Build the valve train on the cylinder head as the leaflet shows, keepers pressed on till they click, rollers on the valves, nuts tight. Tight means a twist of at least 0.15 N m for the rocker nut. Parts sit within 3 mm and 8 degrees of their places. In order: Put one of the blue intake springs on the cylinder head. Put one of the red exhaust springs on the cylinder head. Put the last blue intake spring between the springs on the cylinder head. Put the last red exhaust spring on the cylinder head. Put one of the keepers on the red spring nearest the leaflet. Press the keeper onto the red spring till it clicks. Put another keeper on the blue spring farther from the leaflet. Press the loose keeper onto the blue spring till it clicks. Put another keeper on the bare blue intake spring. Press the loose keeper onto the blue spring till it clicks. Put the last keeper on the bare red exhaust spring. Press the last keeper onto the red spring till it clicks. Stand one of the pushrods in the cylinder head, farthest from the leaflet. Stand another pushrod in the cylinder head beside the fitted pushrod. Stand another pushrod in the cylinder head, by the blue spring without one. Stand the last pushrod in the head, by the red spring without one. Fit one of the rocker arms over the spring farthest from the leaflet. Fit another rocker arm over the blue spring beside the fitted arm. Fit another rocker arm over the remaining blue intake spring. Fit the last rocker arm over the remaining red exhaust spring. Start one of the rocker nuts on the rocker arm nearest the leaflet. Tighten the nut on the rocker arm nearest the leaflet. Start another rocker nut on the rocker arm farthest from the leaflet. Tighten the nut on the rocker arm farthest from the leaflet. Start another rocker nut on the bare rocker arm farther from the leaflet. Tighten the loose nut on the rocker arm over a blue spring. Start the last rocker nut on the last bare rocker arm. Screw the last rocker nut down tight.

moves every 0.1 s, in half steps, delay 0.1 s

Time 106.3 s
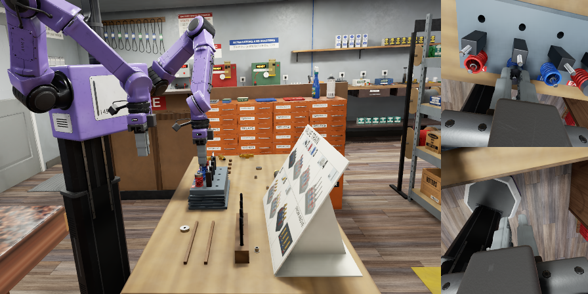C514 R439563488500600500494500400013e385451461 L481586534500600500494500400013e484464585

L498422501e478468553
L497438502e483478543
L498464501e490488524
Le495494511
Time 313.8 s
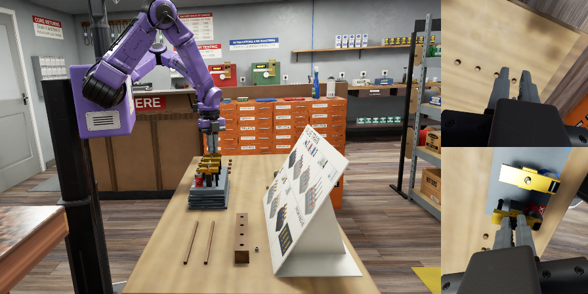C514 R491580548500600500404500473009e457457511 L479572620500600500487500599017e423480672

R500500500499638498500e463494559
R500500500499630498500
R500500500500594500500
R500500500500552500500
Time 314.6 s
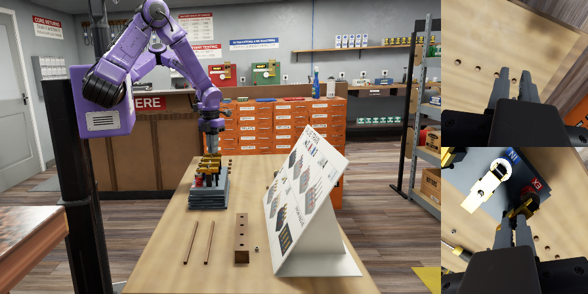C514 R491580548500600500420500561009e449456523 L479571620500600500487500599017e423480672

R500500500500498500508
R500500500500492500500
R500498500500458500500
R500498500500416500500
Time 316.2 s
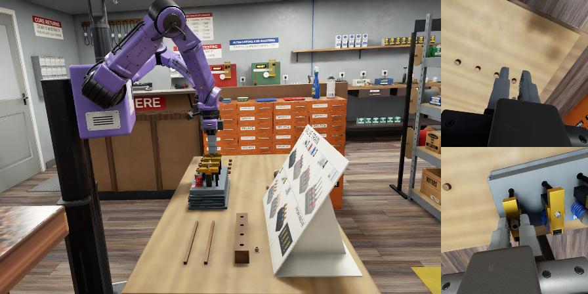C514 R491580548500600500510500400017e466465495 L479571620500600500487500599017e423480672

R500500500500366500500
R500500500500366500500
R500500500500366500500e525548451
R500500500500366500500
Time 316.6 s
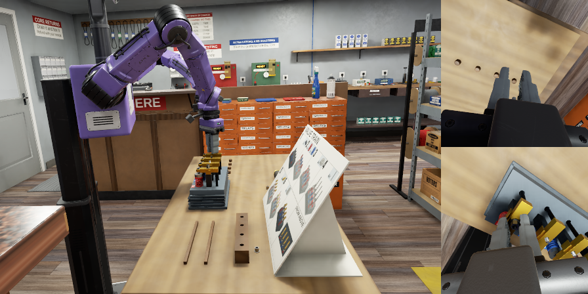C514 R490580548500600500577500436017e471472486 L479571620500600500487500599017e423480672

R500500500500366500500
R502500499500374500500e516544463
R500500500500410500500
R500500500500452500500
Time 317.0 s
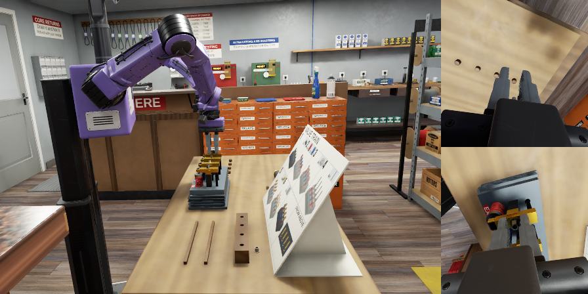C514 R491580548500600500600500502017e474479480 L479572620500600500487500599017e423480672

hold
R498500501500496500483
hold
hold
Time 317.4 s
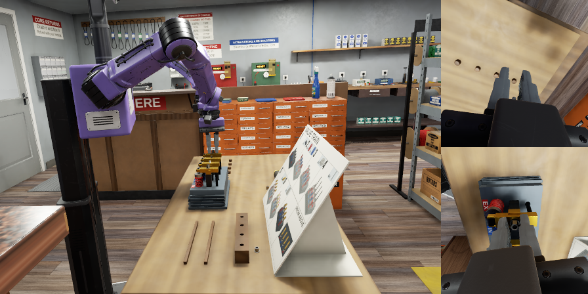C514 R491580548500600500600500509010e474480479 L479571620500600500487500599017e423480672

R500500500
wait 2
R500500500500544500500
R500500500500586500500e490472521
R500500500500620500500
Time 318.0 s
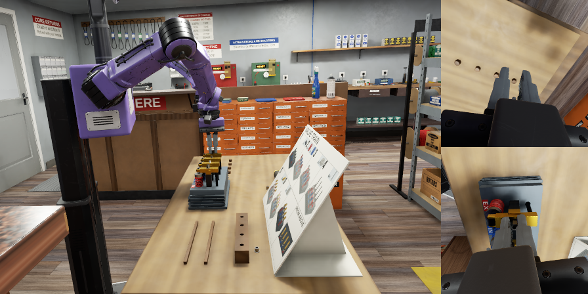C514 R491580548500600500600500498010e473478481 L479571620500600500487500599017e423480672

R500500500500630500500
R500500500500632500500e480456542
R500500500500632500500
R500500500500632500500e477458547
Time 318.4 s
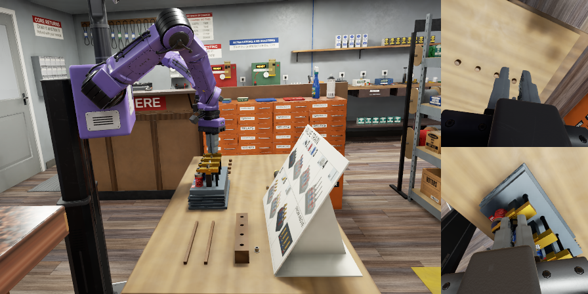C514 R491580548500600500579500438010e471472486 L479571620500600500487500599017e423480672

R500500500500634500500
R500500500500634500500e472460555
R500500500500634500500
R500500500500632500500
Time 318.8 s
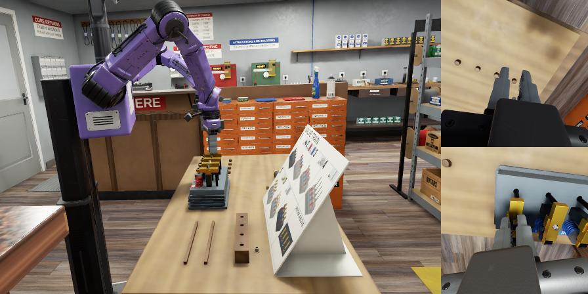C514 R491580548500600500504500400010e465464496 L479571620500600500487500599017e423480672

R500500500500632500500e467470561
R500500500500632500500
R500500500500632500500
R500500500500632500500e466482560
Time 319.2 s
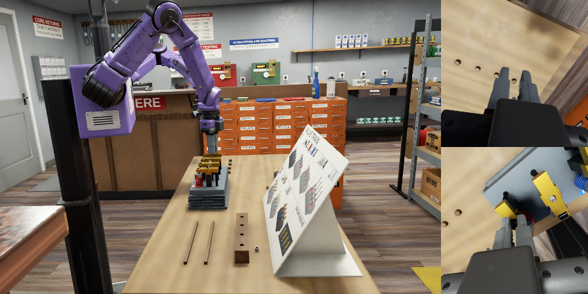C514 R491580548500600501434500425010e460459506 L479572620500600500487500599017e423480672

R500500500497632499500
R500500500497632499500
R500500500499632498500e466492557
R500500500499632498500
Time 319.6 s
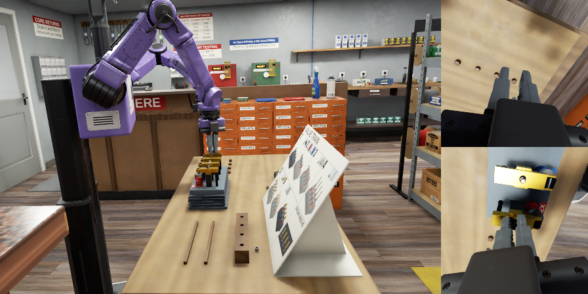C514 R491580548500600500400500492009e454456516 L479572620500600500487500599017e423480672

R500500500499626498500
R500500500500590500500
R500500500500548500500
hold
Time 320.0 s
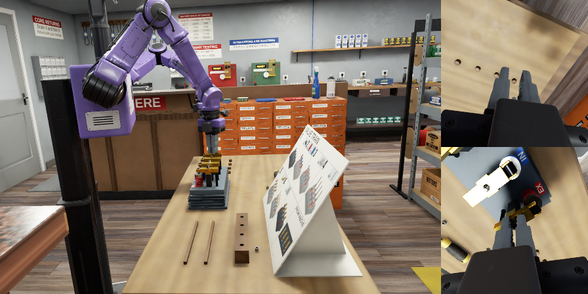C514 R491580548500600500416500554009e450456523 L479571620500600500487500599017e423480672

R500500500500504500500
hold
hold
R500500500500500500510
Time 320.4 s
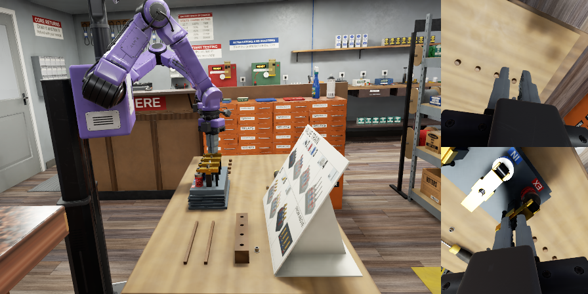C514 R491580548500600500418500557009e450456523 L479571620500600500487500599017e423480672

R500500500500500500508
hold
hold
R500500500500476500500
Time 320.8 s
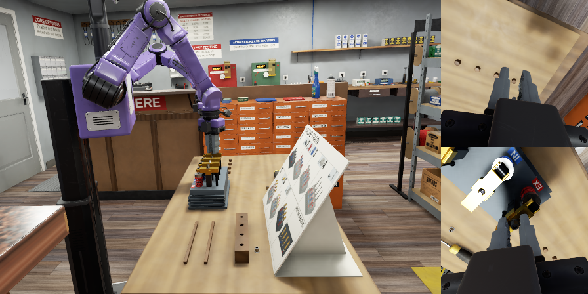C514 R491580548500600500418500557017e450456523 L479571620500600500487500599017e423480672

R500500500500434500500
R500500500500394500500e526502456
R500500500500374500500
R500500500500366500500
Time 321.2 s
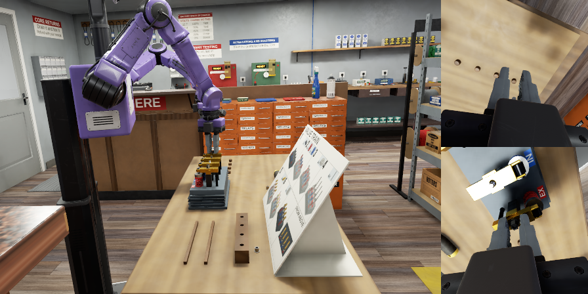C514 R491580548500600500401500513017e453456518 L479572620500600500487500599017e423480672

R499500498500364500500e536510439
R500500500500364500500
R500498500500364500500
R500500500500366500500e537522436
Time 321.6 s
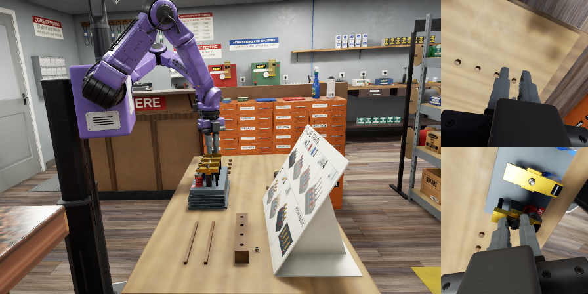C514 R490580548500600500421500439017e459458508 L479571620500600500487500599017e423480672

R500500500500366500500
R500500500500366500500
R502500499500364500500e537534436
R500500500500364500500
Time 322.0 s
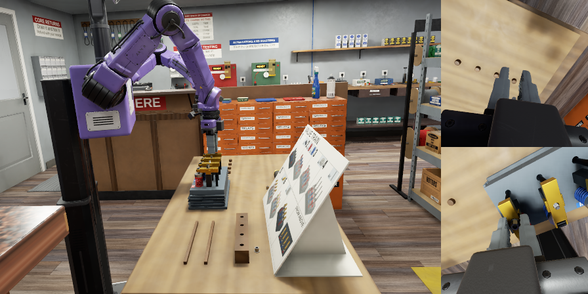C514 R491580548500600500487500401017e465463498 L479571620500600500487500599017e423480672

R500500500500364500500e534544436
R500500500500366500500
R500500500500366500500
R500500500500388500500e521540459
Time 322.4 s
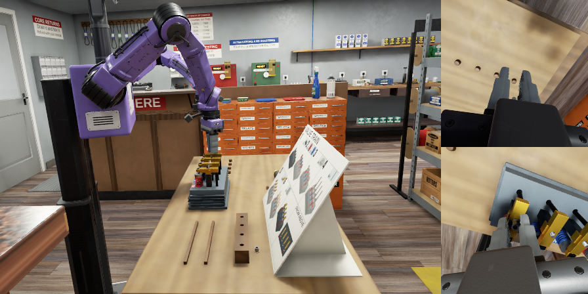C514 R491580548500600500560500420017e470470488 L479572620500600500487500599017e423480672

R500500500500430500500
R500500500500468500500
hold
R500500500500498500483
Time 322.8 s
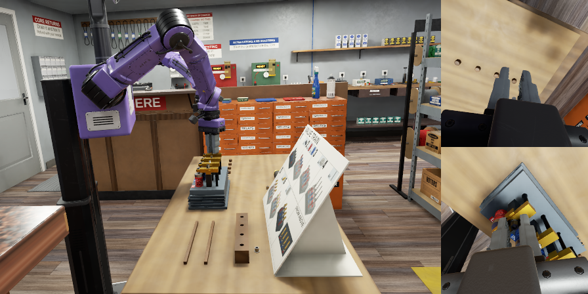C514 R491580548500600500582500443017e471474484 L479571620500600500487500599017e423480672

hold
hold
hold
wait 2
R500500500500540500500
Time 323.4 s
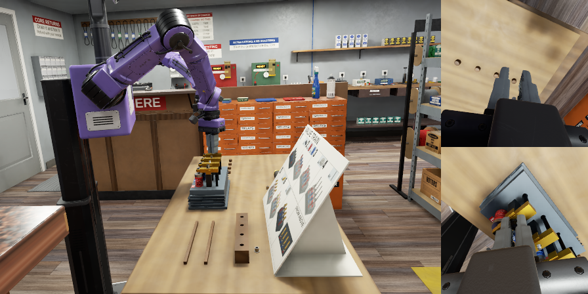C514 R491580548500600500582500443009e471474484 L479571620500600500487500599017e423480672

R500500500500578500500
R500500500500608500500e481464540
R500500500500616500500
R500500500500618500500
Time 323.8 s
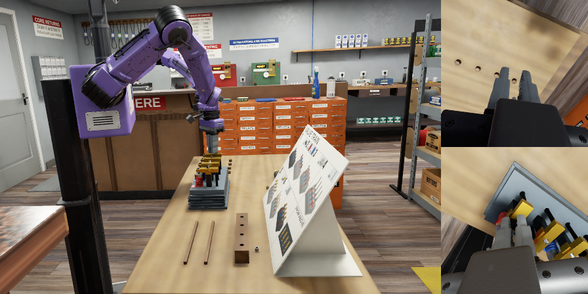C514 R491580548500600500552500414009e469469490 L479571620500600500487500599017e423480672

R500500500500620500500e473464550
R500500500500620500500
R500500500500616500500
R500500500500600500500e475474546
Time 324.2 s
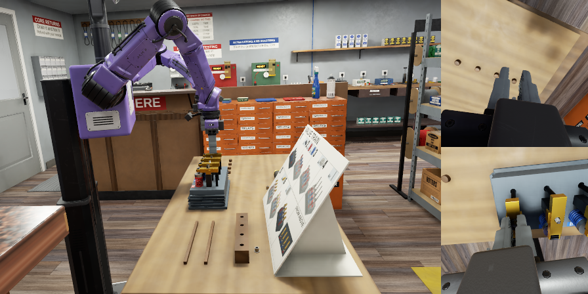C514 R491580548500600501485501401009e464463498 L479572620500600500487500599017e423480672

R500500500500582500500
R500500500500568500500
R500500500500562500500
R500500500500560500500
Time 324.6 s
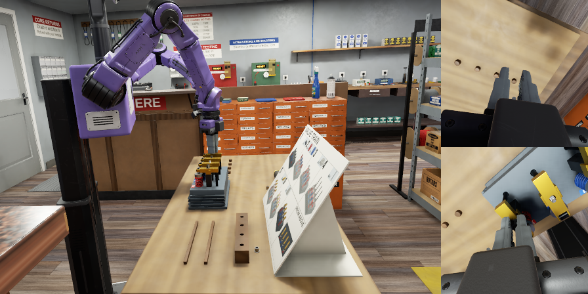C514 R491580548500600501441501419009e461460504 L479571620500600500487500599017e423480672

R500500500497560499500e485490527
R500500500497560499500
R500500500500560500500
R500500500500548500500
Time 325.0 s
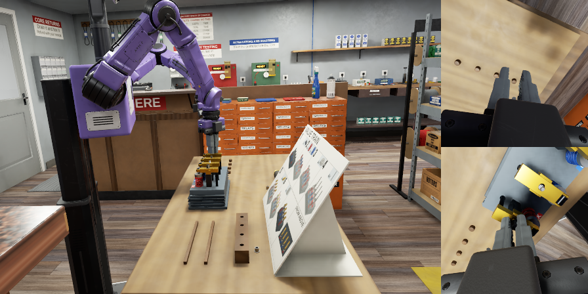C514 R491580548500600500417500444009e458458509 L479572620500600500487500599017e423480672

R500500500500494500500
hold
hold
hold
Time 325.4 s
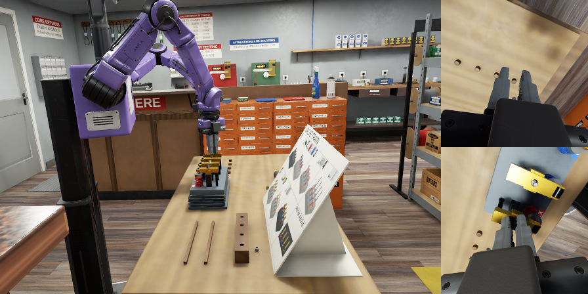C514 R491580548500600500415500447010e458458509 L479571620500600500487500599017e423480672

hold
R500506500
R500512500
R500518500
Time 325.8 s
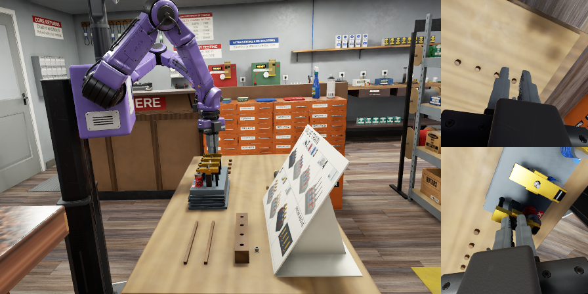C514 R491580548500600500416500446009e458458509 L479571620500600500487500599017e423480672

R500522500500502500500
R500524500500514500500
R500520500500526500500
R500520500501538502500
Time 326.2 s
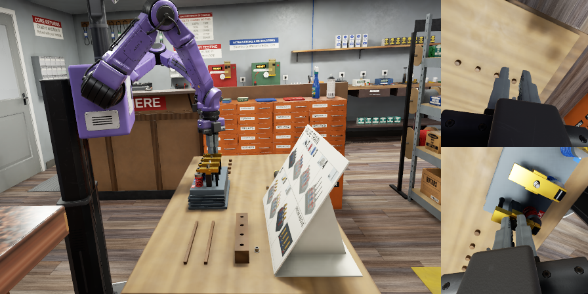C514 R491580548501600500413501451010e458458510 L478571620500600500487500599017e423480672

R500520500501542502500
R500520500499544503500e501508519
R500520500498542501500
R500520500498532501500
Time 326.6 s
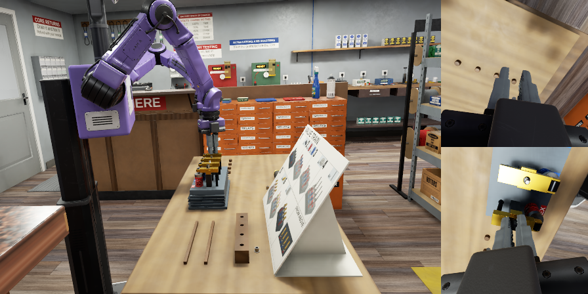C514 R491580548500600500405500469010e457458512 L478571620500600500487500599017e423480672

hold
R501520497501508502500
hold
hold
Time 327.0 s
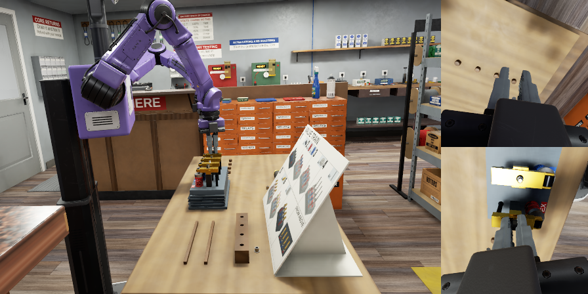C514 R491581548500600500402500479010e456458513 L478571620500600500487500599017e423480672

hold
R499510498
R499500498
R499498498
hold
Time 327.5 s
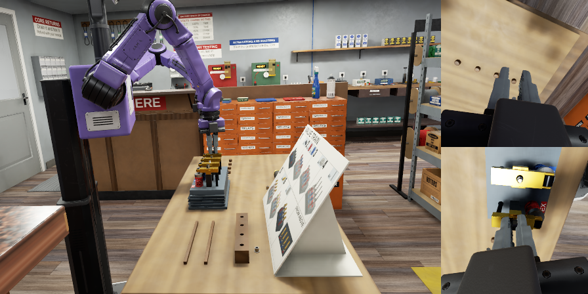C514 R491580548500600500402500479010e456457513 L479572620500600500487500599017e423480672

hold
hold
hold
R499496498500500500510
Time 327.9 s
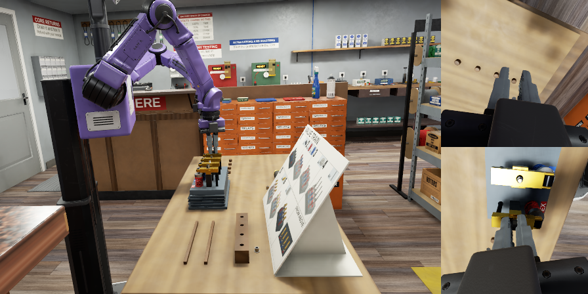C514 R491580548500600500402500479010e456457513 L479571620500600500487500599017e423480672

R499496498500500500507
hold
R500500500
hold
hold
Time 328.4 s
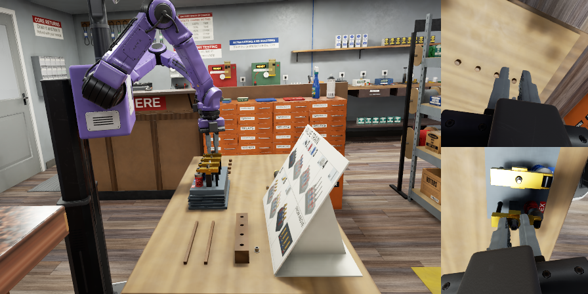C514 R490580548500600500402500479017e456457513 L479571620500600500487500599017e423480672

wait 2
R500498500
R500484500
R506464498500496500500
R524448493500472500500
R549444486500444500509
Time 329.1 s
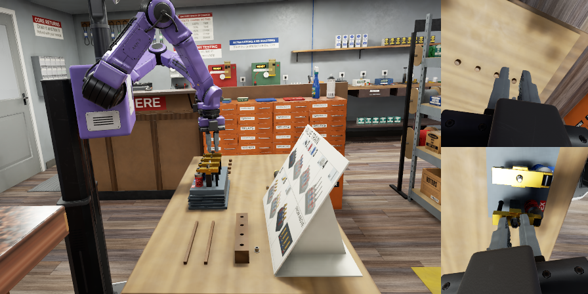C514 R491577548500600500403500478017e454455510 L479572620500600500487500599017e423480672

R575466478500412500500e543524425
R593498473500392500500e569552424
R603532471500382500500e584576431
R608550470500378500500e583592441
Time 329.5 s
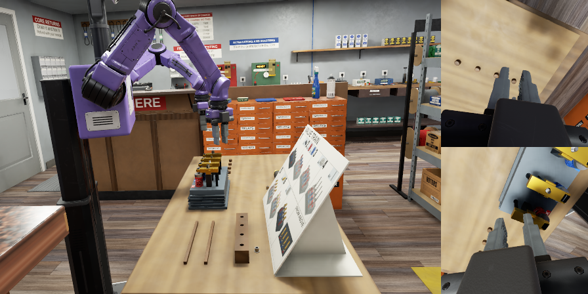C514 R503572545500600500425500434026e463461498 L478571620500600500487500599017e423480672

R608564470499378498500e579604449
R605572470499376498500e572614456
R604580468499378498500e562620467
R603588471501378497500e554626480
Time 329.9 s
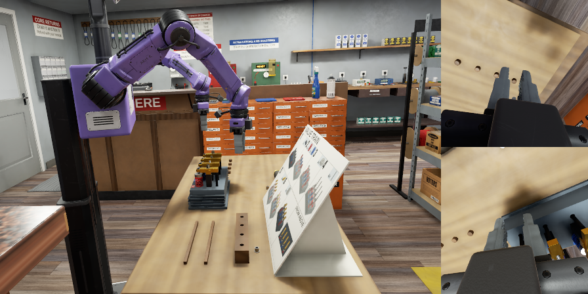C514 R521582540499600500486500401026e476480490 L479571620500600500487500599017e423480672

R602594472502384499500e545630491
R591596474502394499500e536626502
R569584480501420497500
R543568488501446497500
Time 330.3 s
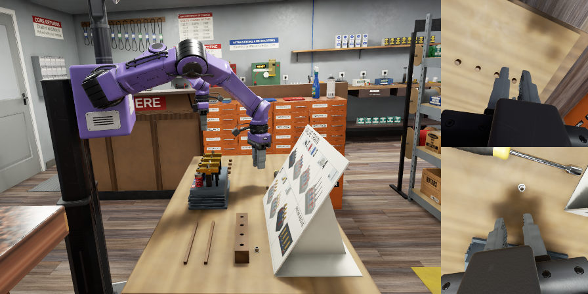C514 R537597535499600500549500413026e482500490 L479571620500600500487500599017e423480672

R521540498501472497500
R508518502
hold
hold
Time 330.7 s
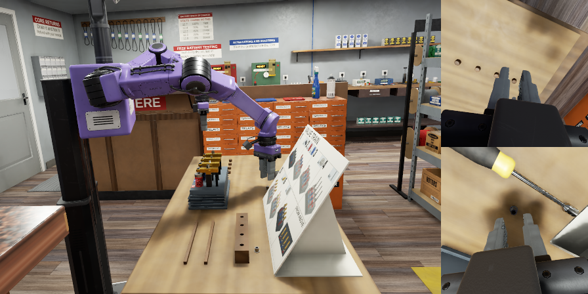C514 R541604533500600500564500423026e483506491 L479571620500600500487500599017e423480672

hold
R499508503500508500500
R499516503500514500500
R498526501500514500500
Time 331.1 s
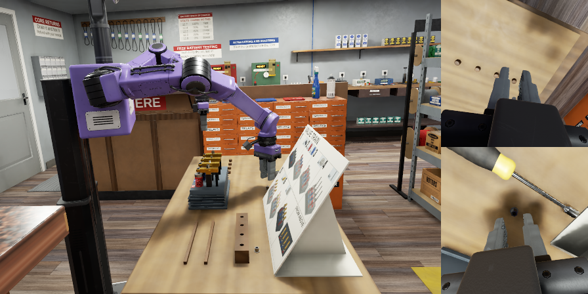C514 R541605534500600500561500421026e483506492 L479571620500600500487500599017e423480672

R500530500
R500534500
R500534500
R497532499
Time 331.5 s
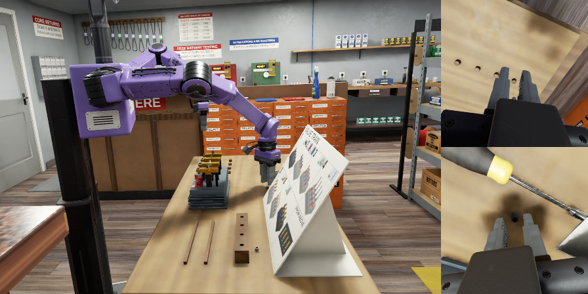C514 R541610534500600500558500419026e484510494 L479571620500600500487500599017e423480672

R500526500
hold
R500508500
hold
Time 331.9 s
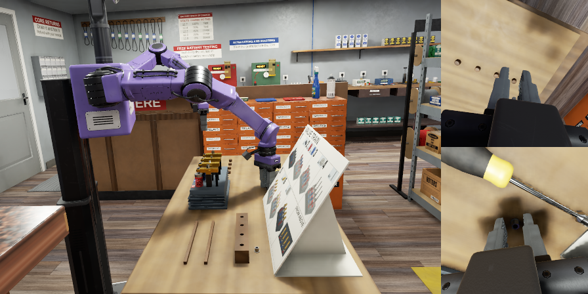C514 R541614534500600500558500419026e484512495 L479571620500600500487500599017e423480672

R500500500500500500474
hold
R500500500
hold
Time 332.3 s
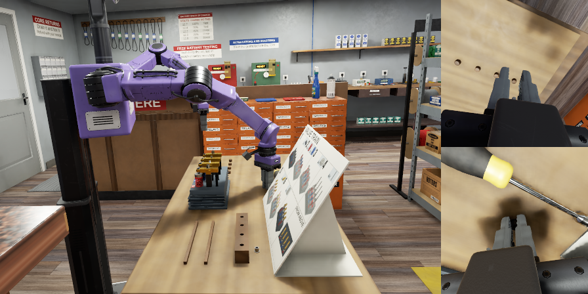C514 R541614534500600500558500419009e484512495 L479572620500600500487500599017e423480672

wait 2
R500484500
R496466501500496500500
R483434500500480500500e497452468
R466412499500460500500
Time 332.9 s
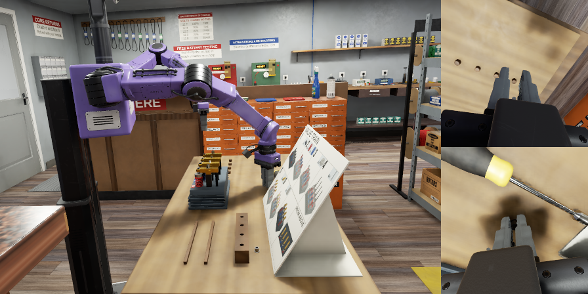C514 R541609534500600500560500420009e483508493 L479572620500600500487500599017e423480672

R446398498500434500500
R428398498500412500500
R414406498499396503500e470432424
R408414500499390503500e467448423
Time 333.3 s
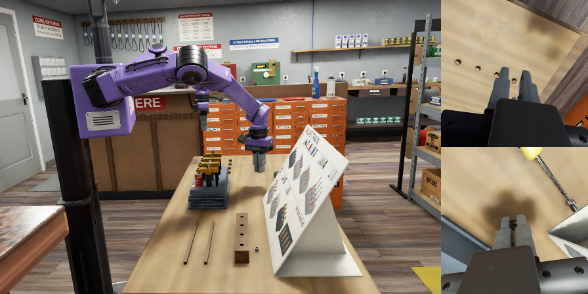C514 R530593534501600500589499453009e480495482 L479571620500600500487500599017e423480672

R407424498499386503500e467462426
R407432498498386501500e467470433
R406440496498384501500e467480438
R405446499498384501500e469488441
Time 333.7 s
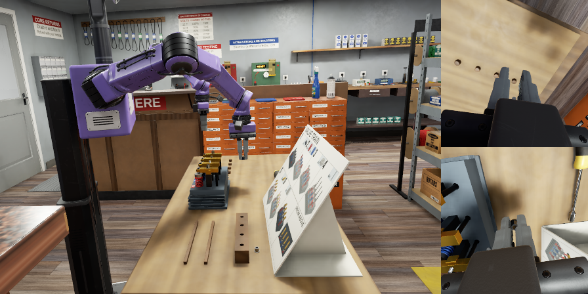C514 R517582534501600500600499508009e476490472 L479572620500600500487500599017e423480672

R405452499499384503500
R407458498499384503500
R408468497499388503500
R414478498500394500500e477510460
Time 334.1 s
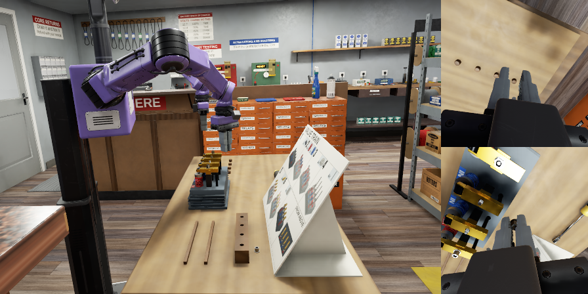C514 R500574533500600500568500573009e469488461 L479572620500600500487500599017e423480672

R430494500500414500500e487516470
R451506499500440500500
R473510499499468503500
hold
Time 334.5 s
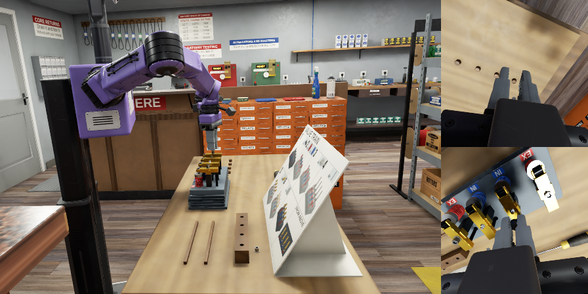C514 R490573533500600500534500594009e468490457 L479571620500600500487500599017e423480672

hold
R498502501500498500500
hold
hold
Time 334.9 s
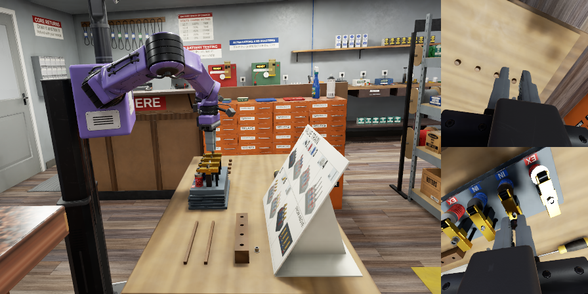C514 R490574533500600500531500595009e468490457 L479572620500600500487500599017e423480672

hold
R500504500
R499510498
R499514498
R500516500
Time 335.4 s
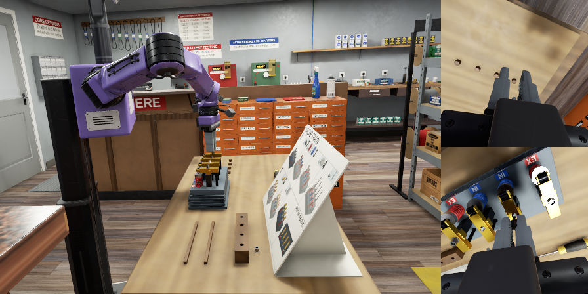C514 R490575533500600500531500595009e468491457 L479572620500600500487500599017e423480672

R500518500
R500520500
R500518500
R500516500
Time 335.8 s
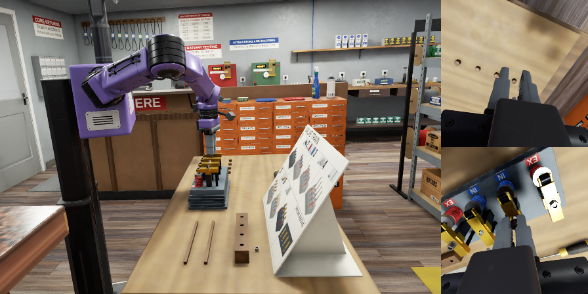C514 R489578533500600500531500595009e469492458 L479571620500600500487500599017e423480672

hold
hold
hold
R500502500500544500500
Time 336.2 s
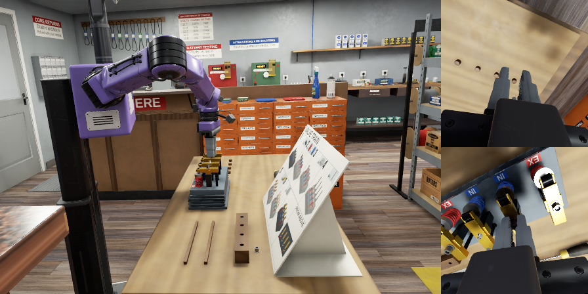C514 R490579533500600500531500595009e469492458 L479571620500600500487500599017e423480672

R500502500500588500500e498484508
R500502500500624500500
R500502500500634500500e497474514
R500502500500636500500
